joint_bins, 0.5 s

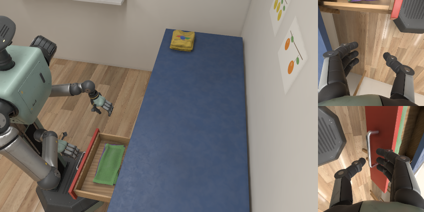R joints 31 16 -121 112 -44 -109 165, 181 -48 740, 61 -4 -79, 79 -2 61, 26, tips 0 -22 145, 23 21 147, 0 21 146, -23 21 146. L joints -36 -9 6 137 2 -85 -14, 308 246 826, 27 -2 -96, -96 4 -27, 61, tips 0 40 145, 23 -38 147, 0 -39 146, -23 -38 146. Torso joints 797. Base. Camera 789 -688 2071, -8 64 -77, 99 13 0

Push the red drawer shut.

132 125 121 125 135 130 127 52 128 128 128 128 128 128 128 128 128 128 128 128 129 130 126 128 136 128 123 133 128 128 128 128 128 128 128 128 128 128 128 128 128 128 128 128
